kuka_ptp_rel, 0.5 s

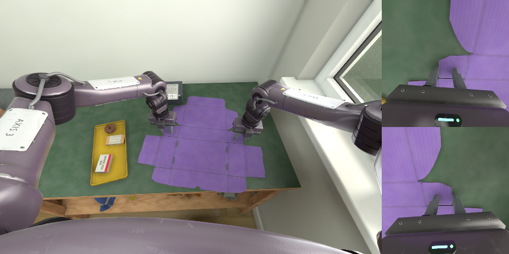R joints 79 29 -107 68 -63 2 130, 555 -182 14, 0 6 -100, 1 -100 -6, 33. L joints 81 25 -110 65 -62 5 129, 563 166 14, 1 -6 -100, -5 -100 6, 34. Torso joints 791. Base. Head 6 54. Camera 129 7 672, 58 6 -81, 10 -100 0

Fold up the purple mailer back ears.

R: PTP_REL {A1 0.69, A2 1.04, A3 1.29, A4 1.59, A5 -0.62, A6 0.62, A7 0.29}
R: GRIP(31.6)
L: PTP_REL {A1 0.69, A2 1.04, A3 1.28, A4 1.70, A5 -0.56, A6 0.60, A7 0.25}
L: GRIP(32.0)
